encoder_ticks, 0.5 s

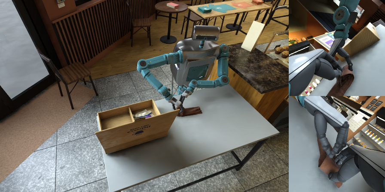R joints -53 91 39 120 97 -17 -24, 464 -317 26, 19 16 -97, 73 63 25, 38, tips 15 20 124, 21 72 125, 4 73 125. L joints 67 -11 -92 90 -14 -54 73, 433 -284 56, 41 -46 -79, -52 59 -61, 0, tips 13 -43 123, 22 -50 125, 4 -51 125. Torso joints 198. Base. Camera 1329 -827 1162, -69 17 -70, 25 97 -2
1450,3085,2497,3409,3153,1854,1771,38,15,20,124,21,72,125,4,73,125,2809,1927,999,3072,1894,1428,2876,0,13,-43,123,22,-50,125,4,-51,125,198,0,0,2048

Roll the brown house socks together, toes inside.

1490,3096,2437,3414,3080,1892,1857,18,15,31,124,21,59,125,5,61,125,2808,1927,998,3071,1893,1430,2877,0,14,-44,123,22,-49,125,5,-49,125,198,0,0,2048
